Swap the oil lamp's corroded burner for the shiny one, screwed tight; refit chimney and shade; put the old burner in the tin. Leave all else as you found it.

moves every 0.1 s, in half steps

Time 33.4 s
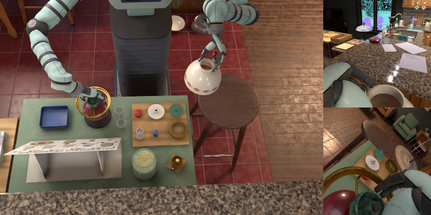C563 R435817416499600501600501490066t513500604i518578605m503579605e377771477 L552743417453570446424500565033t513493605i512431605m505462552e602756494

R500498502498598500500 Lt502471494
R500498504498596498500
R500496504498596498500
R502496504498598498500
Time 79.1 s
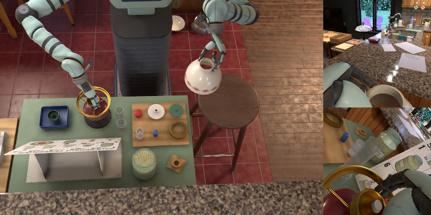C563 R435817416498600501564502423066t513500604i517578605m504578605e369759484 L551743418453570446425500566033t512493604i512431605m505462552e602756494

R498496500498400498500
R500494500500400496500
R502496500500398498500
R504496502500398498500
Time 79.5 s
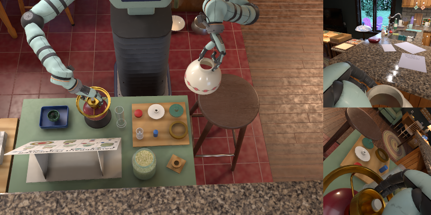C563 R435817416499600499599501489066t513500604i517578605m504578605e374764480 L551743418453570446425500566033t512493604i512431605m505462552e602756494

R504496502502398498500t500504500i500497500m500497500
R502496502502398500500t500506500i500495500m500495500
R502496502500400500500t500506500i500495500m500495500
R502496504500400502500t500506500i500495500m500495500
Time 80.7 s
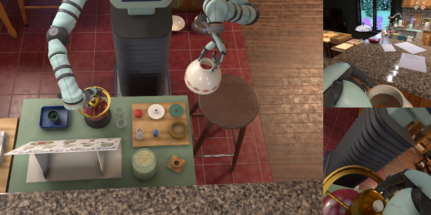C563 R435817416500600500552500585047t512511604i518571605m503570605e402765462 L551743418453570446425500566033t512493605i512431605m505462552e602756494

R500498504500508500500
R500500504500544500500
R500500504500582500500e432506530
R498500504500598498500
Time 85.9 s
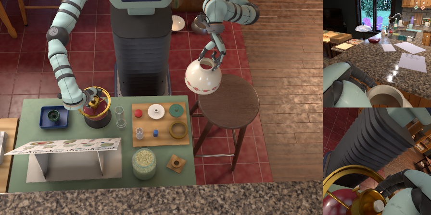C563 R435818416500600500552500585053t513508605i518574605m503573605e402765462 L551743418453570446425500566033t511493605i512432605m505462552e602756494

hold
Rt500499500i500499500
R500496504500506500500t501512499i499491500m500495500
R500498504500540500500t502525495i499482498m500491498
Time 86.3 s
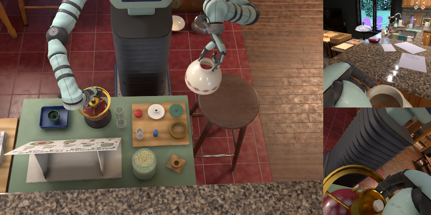C563 R435818416499600500558500582050t513510605i518572605m503572605e402765462 L551743418453570446425500566033t511493605i512432605m505462552e602756494

R500498504500576500500t503535490i499476496m500487497e438506529
R498498504498592498500m500489498
R498498504498596498500t503536489i499475495m500487498
R500498504500596498500
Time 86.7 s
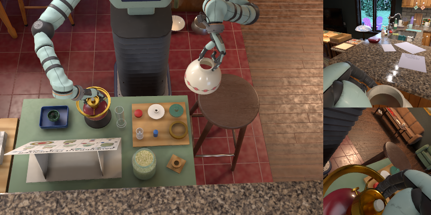C563 R435818416499600500597501526047t512511605i518571605m503571605e385767471 L551743418453570446425500566033t511493605i512432605m505462552e602756495

R500500502498596498500t504535489e432490550
R500500500498596498500
R500500500498596498500
R500500500498596498500
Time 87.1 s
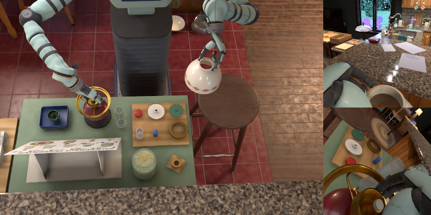C563 R435818416499600500589501454047t513511604i519571605m503570605e372762481 L551743418453570446425500566033t511493605i512432605m505462552e602756494

R500502502500596498500
R500502502500596498500
R502502500500596500500
R502502500498596500500
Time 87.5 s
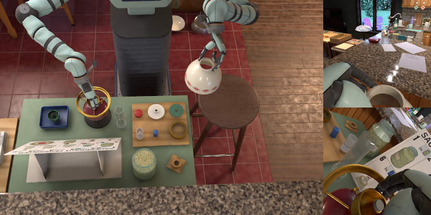C563 R435818416500600501536501407047t512510604i518570605m503569605e369758483 L551743418453570446425500566033t511493605i512432605m505462552e602756494

R500502500498596500500
R500502498498596500500
R500502498498592502500
R498502498500568502500
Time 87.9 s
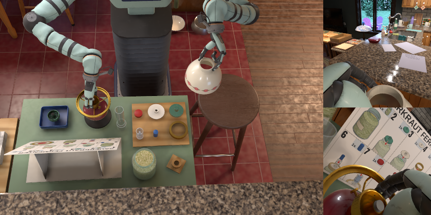C563 R436818416501600500469500405047t510510604i519569605m503569605e377762476 L551743418453570446425500566033t511493605i512432605m505462552e602756494

R498502500500544502500
R496502500500532502500t508537490i498478496m501489498
R496502500500530502500
R496502502500530502500t511537490
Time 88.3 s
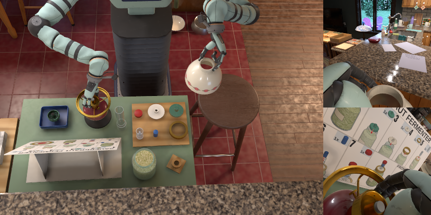C563 R436818416500600500447500415047t507510604i519569605m504570605e382762472 L552743418453570446425500566033t511493605i512432605m505462552e602756494

R496502502500530500500
R496502500500530500500t513537489
R496502502500532502500
R496502502500532502500
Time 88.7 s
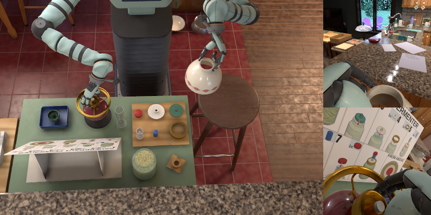C563 R436818416500600499430499429047t507510604i519569605m505570605e387762469 L552743418453570446425500566033t511493605i512432605m505462552e602756494

R496502502502532500500t514538489m499488498
R496502502502532500500
R496502502500530500500t515538488
R496500503500520500500
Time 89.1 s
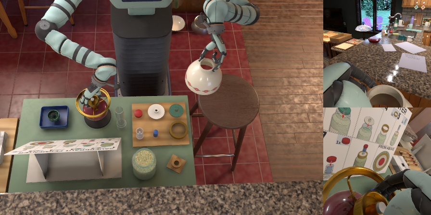C563 R436819415500600499417500444047t508510604i520568605m505571605e391761466 L552743417453570446425500566033t511493605i512432605m505462552e602756494

R495500505
hold
Rt515538488m498486497
Rt511529494i498484498m499489498
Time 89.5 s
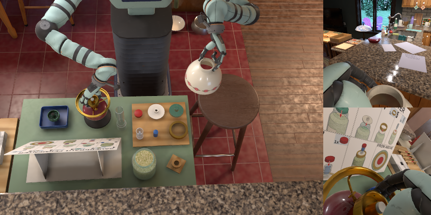C563 R436819415500600499417499444047t510510604i520568605m504571605e392760466 L551743418453570446425500566033t511493605i512432605m505462552e602756494

R497496506t504510499i499494499m500496499
R495492505t499500500i500501500m501500500
Rt500499500m500501500
Rt500499500i499502500m500502500
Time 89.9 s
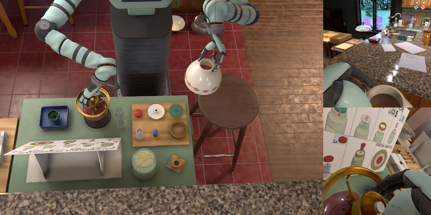C563 R435818415500600500416500445051t510507604i520570605m505572605e391760466 L551743417453570446425500566033t511493605i512432605m505462552e602756494

Rt500499500i499502500m500503500
R500496504t500495499i499505500m500506500
Rt502489499i499511500m499510500
Rt502492500i499509500m499507500
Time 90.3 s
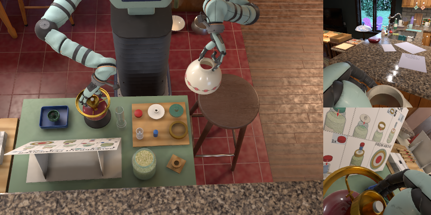C563 R435818416500600500416500446066t510500604i519578606m504580606e392760466 L551743418453570446425500566033t511493605i512432605m505462552e602756494

Rt502497501i499503500m499502500
R500494502i499498500m500498500
R498474504493492495500m500497500
R495456505483486488500t501501500
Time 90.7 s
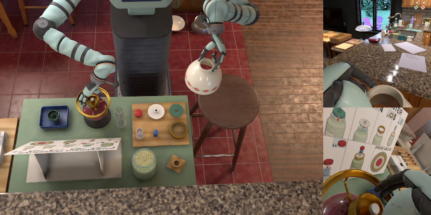C563 R435814416503600496418500443067t512500605i518578606m504579606e390759467 L551743417453570446425500566033t511493605i512432605m505462552e602756494

R495446505480482483500t501501500
R497444506478480483500t501502500i500498500m500498500
R508460499478480481500t500505500i500496500m500495500
R521478492478480479500i500496500
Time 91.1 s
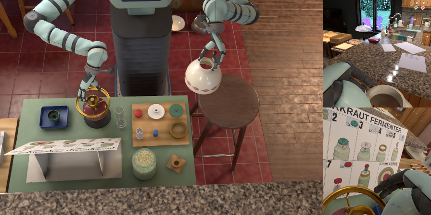C563 R437805415518596481428500431061t513503605i518576605m504576606e380757473 L551743418453570446425500566033t511493605i512432605m505462552e602756494

R529490489478480479500t500502500i499500500m500499500
R535496490481480478500t500508500i500495500m500497499
R535498490483478476500t500502500i500498500m500498500
R534498488481478476500t500507500i500496500m500497500
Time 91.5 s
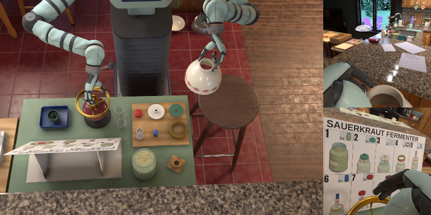C563 R445804412538588472440501420053t513508605i518572606m504573605e377761477 L551743418453570446425500566033t511493605i512432605m505462552e602756494

R536500488481480476500t500498500i500501500m499500500
R535500490483480476500
R529500489486482480500i500501500m500501500
R521500492490486485500
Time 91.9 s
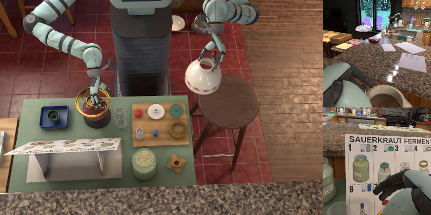C563 R453804409555578470452500412054t512506605i518573606m503573605e375766479 L551743418453570446425500566033t511493605i512432605m505462552e602756494

R512498497493494489500
R504498500497498496500
hold
hold
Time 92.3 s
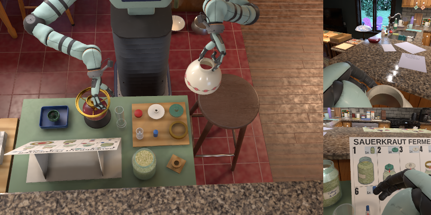C563 R454804408558575469454499411055t512506605i518573606m504573605e375768480 L551743418453570446425500566033t511493605i512432605m505462552e602756494

R517518494t500501500i500498500m500498500
R536538484t500504500
R536538482t500502500i500499500m500498500
R530532485t500503500i500498500
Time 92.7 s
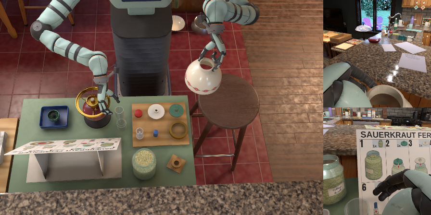C563 R461812405558575469454500411051t513508605i518571606m504571605e381774477 L551743417453570446425500566033t511493605i512432605m505462552e602756494

R526528489t501511499i500493499m500496499e530518483
R523522491t500502500i500499500m500499500
R513512495t500509499i500495500m500496500
Rt500495500i500502500m500500501
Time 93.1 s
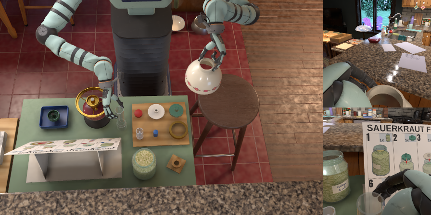C563 R465817403558575469454500411040t513515604i518567605m504568605e386777474 L551743418453570446425500566033t511493605i512432605m505462552e602756494

hold
Rt500501500i500497500m500498500
R500496502t500505500i500495500m500495500
Rt500505500
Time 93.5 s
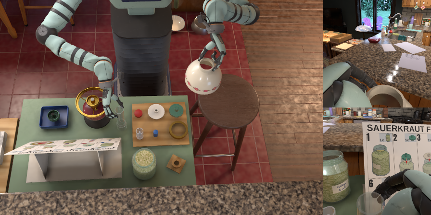C563 R465817403558575469453500411038t513515604i518564605m504566606e386777474 L551743418453570446425500566033t511493605i512432605m505462552e602756494

Rt500504500i500495500m500495500
Rt500504500i500495500m500494500
Rt500499500i500501500m500494500
Rt499500500i500499500m500499500
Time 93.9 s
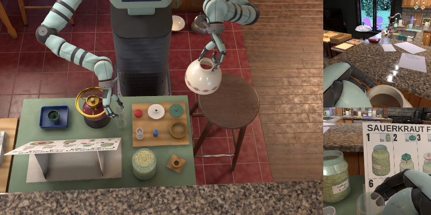C563 R465817403558575469453500411035t513514605i518563605m504561606e386777474 L551743418453570446425500566033t511493605i512432605m505462552e602756494

Rt500509499i500495499m500498499
Rt501517497i500489498m500497498
Ri500491498m500496498
Rt501516497i499490498m500494499
Rm500494499
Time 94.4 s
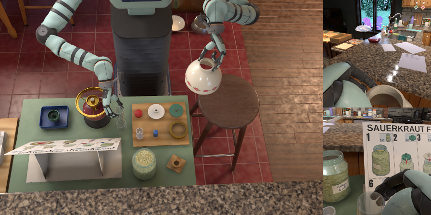C563 R465817403558575469453500411032t513517605i518561605m504561605e386777474 L551743418453570446425500566033t511493605i512432605m505462552e602756494

Ri499489498
Rt501516496
Rt502517496
R500494502
R500484504t502518496i500488497m500494498
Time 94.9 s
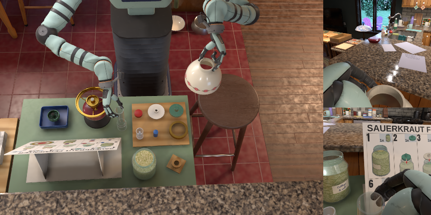C563 R465816403558575469453500411032t513517605i517561605m503561606e386777474 L551743418453570446425500566033t511493605i512432605m505462552e602756494

R500468504
R500446502
R500426502t502520495i500487497 Lt505471494i504528493
R498408504t502521494i500486496m501493498e495448487
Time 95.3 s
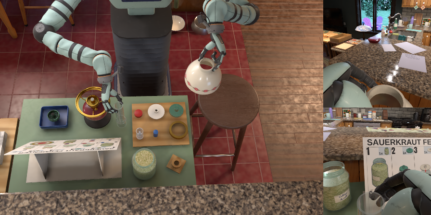C563 R465803403558575469453500412031t513517605i518561605m503560605e385772473 L551743418453570446425500566033t512493605i512432605m505462552e602756494

R498398504e495440487
R500396502e499442488
R500396502i499487497m500493498e499442490
R491396507
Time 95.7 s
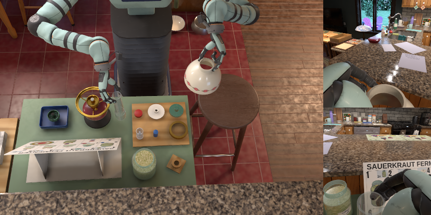C563 R465781403558575469453500412031t513517604i518561605m504560605e384759471 L551743418453570446425500566033t514493605i513431605m505462552e602756494

R482400516498500502500 Lt502471495
R462416532494500503500
R442434545489500505500
R427460556487500507500
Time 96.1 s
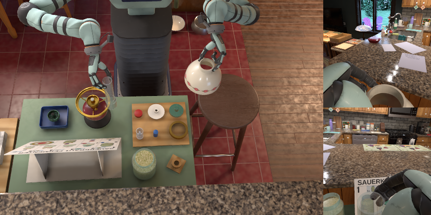C563 R455765410556575464453493412031t513517604i518561605m504561605e376748476 L551743418453570446425500566033t513493605i513432605m505462552e602756494

R420484561487500508500
R420498559487500508500
R425508555487500507500
R451524538491500505500
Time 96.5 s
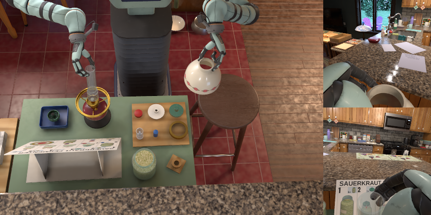C563 R438765422552573456454481413031t513517604i518561605m504561605e361743494 L551743418453570446425500566033t513493605i513432605m505462552e602756494

R478534519
R491524507
hold
hold
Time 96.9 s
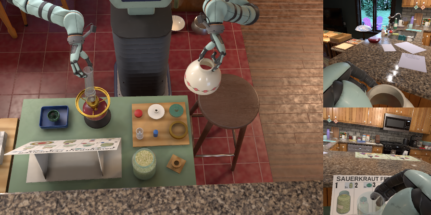C563 R436770423551574456454481413031t513517604i518561605m504561605e359744499 L551743417453570446425500566033t513493605i513432605m505462552e602756494

hold
hold
hold
R498512502
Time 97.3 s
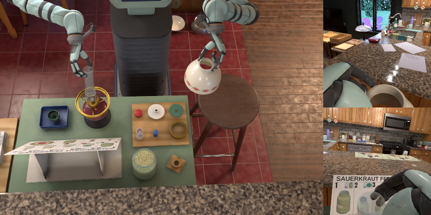C563 R436770423551574456454481413031t513517604i518561605m504561605e359744499 L551743418453570446425500566033t513493605i513432605m505462552e602756494

R498526500498500500500
R498522500
R500510504
R501504508
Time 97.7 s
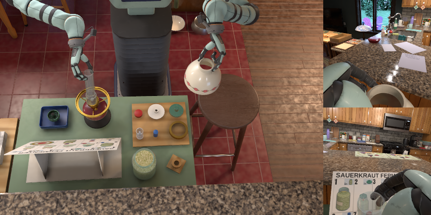C563 R436775423552573456454480414031t513517604i518561605m504561605e359746499 L551743418453570446425500566033t513493605i513432605m505462552e602756494

R505500511
R505498513
R503498510
R500500502504500498500
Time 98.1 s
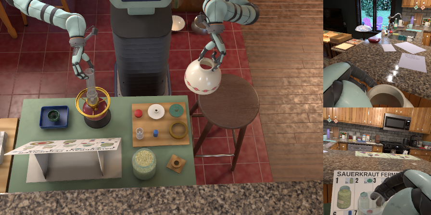C563 R437776424552574456454480413031t513517604i518561605m504561605e359747499 L551743418453570446425500566033t513493605i513432605m505462552e602756494

R495502493509500495500
R490502485513500493500
R487500476517500492500
R487502472517500490500
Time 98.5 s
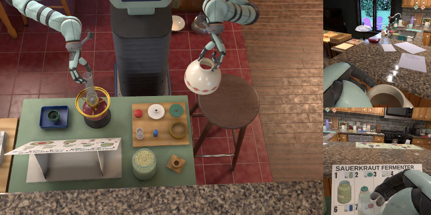C563 R435777420556575464453493412031t512517604i518561605m504561605e359746498 L551743418453570446425500566033t513493605i513432605m505462552e602756494

R487504474515500490500
R494502485511500495500t504521495
R500500496
R504500502500500500500
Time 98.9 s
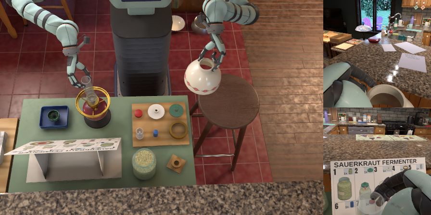C563 R434778416558575469453500412031t514517604i518561605m504561605e360746497 L551743418453570446425500566033t513493605i513432605m505462552e602756494

hold
hold
hold
Rt501511498i499493499m500496499
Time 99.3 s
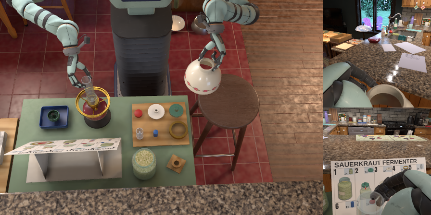C563 R434778417558575469453500412031t514517605i518561605m504561605e360746497 L551743418453570446425500566033t513493605i513432605m505462552e602756494

Rt499500500i500499500m500499500
Rt500499500i500501500m500501500
Rt500499500i500502500m500502500
Rt500499500i500502500m500503500
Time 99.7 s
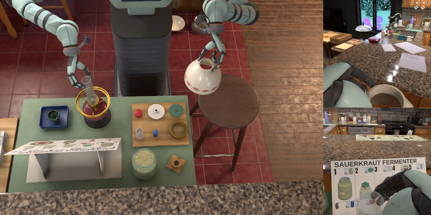C563 R434778417558575469453500412035t514515605i518563606m504562606e360746497 L551743418453570446425500566033t513493605i513432605m505462552e602756494

Rt500498500i500503500m500503500
Rt500492500i500508500m500508500
Rt499491500i500509500m500509500
hold
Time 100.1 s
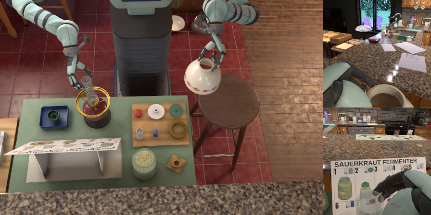C563 R434779417558575469453500412051t513508605i518571606m504571606e360746496 L551743418453570446425500566033t513493605i513432605m505462552e602756494

hold
hold
hold
hold
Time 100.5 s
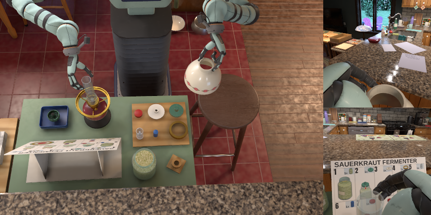C563 R434778417558575469453500412055t513506605i518573606m504573606e360746496 L551743418453570446425500566033t513493605i513432605m505462552e602756494

hold
R470484518 L466496502500506500500
R437472537500498500500t500496500i499504500m500504500 L429496502500514500500
R425474555500492500500t500491500i499509500m500510500 L407492503498518500500
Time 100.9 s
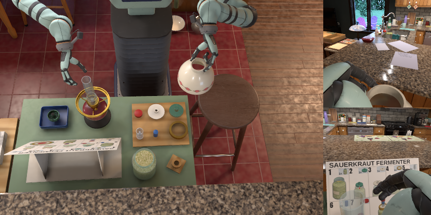C563 R425775421558575470454500411059t513504605i518575606m504575606e357741505 L541743417449570450429500571033t513493605i513432605m505462552e599756491

R425486570500484500500t500486499i499511500m500515500 L399492504498520500500
R436502579500474500500t500487498i500510499m500513499 L399494502500522502500e443506453
R450516583502466500500i500508498m500508499 L403496500500522502500
R463518570502468500500t500497499e518448567 L403498498500520500500
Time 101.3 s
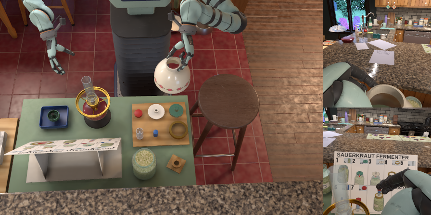C563 R412777439563576483473500404081t512490603i517587605m504589605e357721528 L518743417442570458442500581033t513493605i513432605m505462552e587756481

R471514553500476500500 L403496498500520500500
R485506528498486498500 L401496500500520502500
R495500511 L401494500500520502500
L401494502498522502500
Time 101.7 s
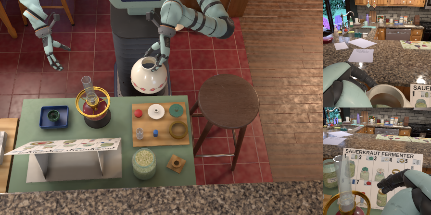C563 R409779444565575487481499402081t512490603i517589604m503589605e358719536 L495743416436570468455500589033t513493605i513432605m505462552e573754472

L403494502498520502500
L405494501500520502500
R504496502 L403494500500522502500
L403496500498520502500
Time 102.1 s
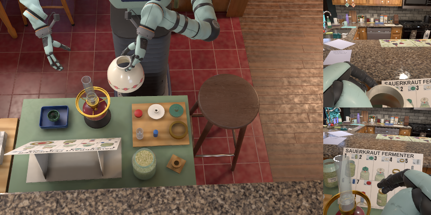C563 R409779444565575487482500402081t512490603i517589604m503589605e358719536 L473743416432570479470500595033t513493605i513432605m505462552e557753468

L403496500498520502500
L401494500498520502500
L403496500500520502500
L405504501500520502500e429486504
